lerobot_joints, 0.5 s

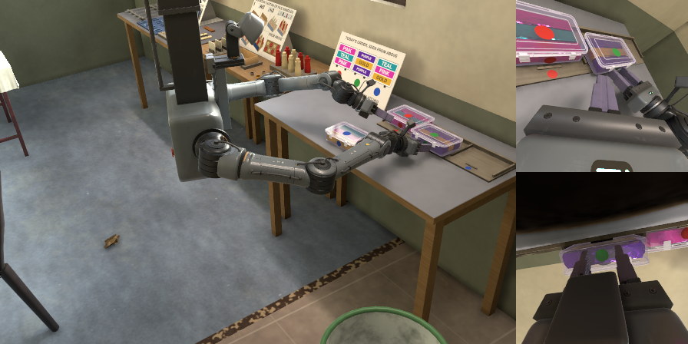R joints 80 25 -82 63 -19 -19 -93, 835 -100 837, 87 33 -37, -36 93 0, 44. L joints 80 25 -67 80 -42 -30 -61, 751 22 905, 79 -41 -46, -22 -88 41, 0. Torso joints 160. Base. Camera -34 -1686 1857, 12 83 -54, 98 -19 -6
{"right_j1.pos": 80.0, "right_j2.pos": 25.3, "right_j3.pos": -82.0, "right_j4.pos": 63.1, "right_j5.pos": -19.1, "right_j6.pos": -18.5, "right_j7.pos": -93.4, "right_grip.pos": 47, "left_j1.pos": 79.8, "left_j2.pos": 25.0, "left_j3.pos": -66.8, "left_j4.pos": 79.9, "left_j5.pos": -41.6, "left_j6.pos": -29.9, "left_j7.pos": -61.2, "left_grip.pos": 0, "t1.pos": 159.6, "forward.pos": 0.0, "left.pos": 0.0, "turn_left.pos": 0.0}

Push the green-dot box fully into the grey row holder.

{"right_j1.pos": 81.1, "right_j2.pos": 17.7, "right_j3.pos": -82.5, "right_j4.pos": 49.6, "right_j5.pos": -18.5, "right_j6.pos": -12.9, "right_j7.pos": -95.4, "right_grip.pos": 47, "left_j1.pos": 79.8, "left_j2.pos": 25.1, "left_j3.pos": -66.8, "left_j4.pos": 80.0, "left_j5.pos": -41.6, "left_j6.pos": -29.9, "left_j7.pos": -61.3, "left_grip.pos": 0, "t1.pos": 159.6, "forward.pos": 0.1, "left.pos": 0.2, "turn_left.pos": 0.0}
